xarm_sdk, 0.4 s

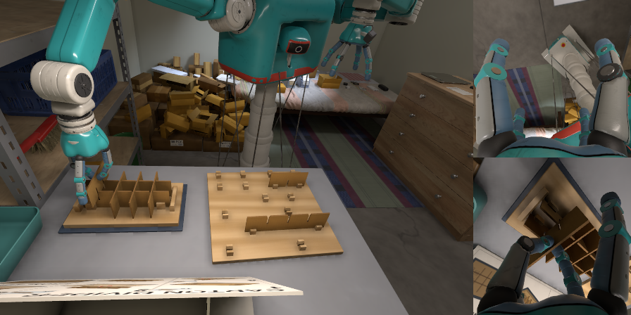R 180 -768 104, 0 2 -100, 59 81 1, 0, tips 0 -6 122, 79 0 121, 0 5 123, -76 0 121. L 348 -67 299, 0 0 -100, 0 -100 0, 126, tips 0 73 123, 73 0 123, 0 -73 123, -73 0 123. Base. Camera 683 -837 486, -57 58 -58, 66 74 9
right.set_servo_cartesian([180.3, -767.7, 103.7, 179.3, -0.7, 143.9])
right.set_gripper_position(0)
right.move_thumb(0.0, -6.2, 122.4)
right.move_index(78.7, 0.0, 120.8)
right.move_middle(0.0, 5.0, 122.9)
right.move_ring(-75.8, 0.0, 121.5)
left.set_servo_cartesian([348.2, -66.7, 299.0, -180.0, 0.1, 0.0])
left.set_gripper_position(850)
left.move_thumb(0.0, 72.7, 123.1)
left.move_index(72.8, 0.0, 123.1)
left.move_middle(0.0, -72.8, 123.1)
left.move_ring(-72.8, 0.0, 123.1)
base.move(0.0, 0.0, 0.0)

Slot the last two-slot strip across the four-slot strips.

right.set_servo_cartesian([180.4, -767.4, 83.4, 179.2, -0.8, 144.2])
right.move_thumb(0.0, 4.2, 116.0)
right.move_index(78.8, 0.0, 120.7)
right.move_middle(0.0, -10.3, 113.5)
right.move_ring(-76.6, 0.0, 121.4)
left.set_servo_cartesian([348.1, -66.5, 299.0, -180.0, 0.1, 0.0])
base.move(0.0, -0.1, 0.0)
